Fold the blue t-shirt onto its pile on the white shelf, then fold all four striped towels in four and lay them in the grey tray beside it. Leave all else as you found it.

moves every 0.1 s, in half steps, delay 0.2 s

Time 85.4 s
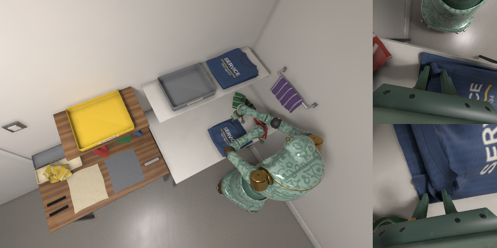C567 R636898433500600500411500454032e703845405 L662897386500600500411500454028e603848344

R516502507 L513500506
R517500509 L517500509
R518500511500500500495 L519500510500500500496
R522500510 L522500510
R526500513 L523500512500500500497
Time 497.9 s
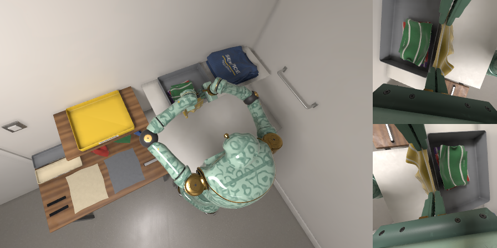C567 R541768413471593522457466584003e616757407 L516768401499593537543534416002e467732327

R494504529 L495502531
R492504530 L492504530501498502500
R488504528501500502500 L490504527
R489506525 L489506525
R488508523 L488506523502500499500
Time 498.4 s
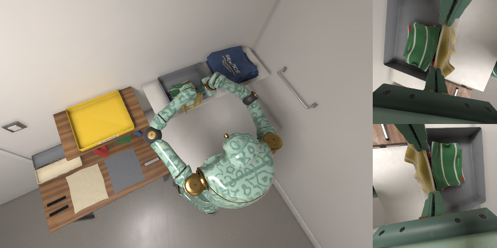C567 R539770422471593522456466584003e615758407 L515770409498593537543534416002e472734332

R486508524503500501500 L489508525
R486510524 L487510526503500501500
R488510523 L486510524
R488510523e481518490 L488510523
R488512523 L488512523
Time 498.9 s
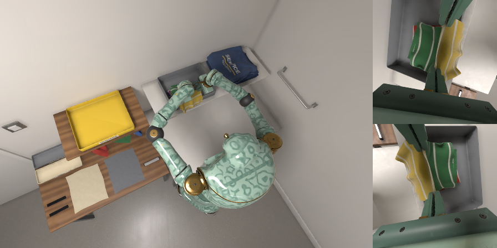C567 R536772429471593523457466583003e611761405 L511772416498593538543535417002e474737335

R488512523503500501500 L488512523
R489512525 L489512525503498501500
R486512524504500502500 L489512525
R486512524504500502500 L486512524504500502500
R486512524504500502500 L486512524505500501500
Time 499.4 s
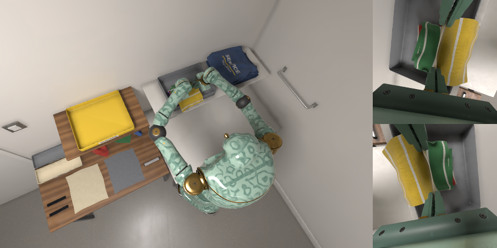C567 R532776436470592524457465583003e606764403 L508776423498592538543536417002e477740338

R486514524504500502500 L486512524505500501500
R488514523504500502500 L487514526504500502500
R488512523505500501500 L487514526504500502500
R487514526506500503500 L489514525505500501500
R486514524 L486514524505500501500
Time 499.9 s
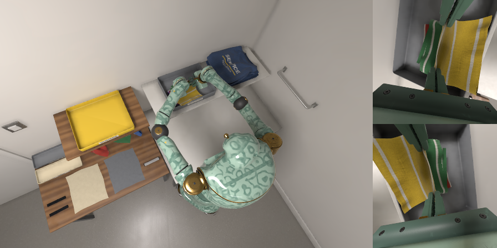C567 R529780443469591527458461582003e603766401 L504780430496591541542539418002e480743340

R486514524504500502500 L486516524504500502500
R486514524504500502500 L488516523504500502500
R489516525504500502500 L489516525505498501500
R488516523505500501500 L487516526505498501500
R486518524505500501500 L486516524504500502500
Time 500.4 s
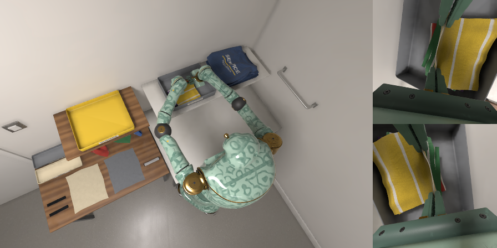C567 R525784450467590530458458581003e600765400 L500784437495589544542542420002e483747343

R488516523504500502500 L487516521504500502500
R494510513504500502500 L494510513
R499502503
L502498499
hold
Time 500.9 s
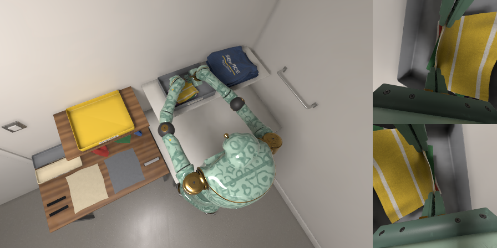C567 R522788455466588533459455579003e597765399 L497788442493588547541545421002e488749345

hold
hold
L502498499
hold
hold
L502498499
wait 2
R498500501 L498500501
R498500504500500500510 L498500504500500500510
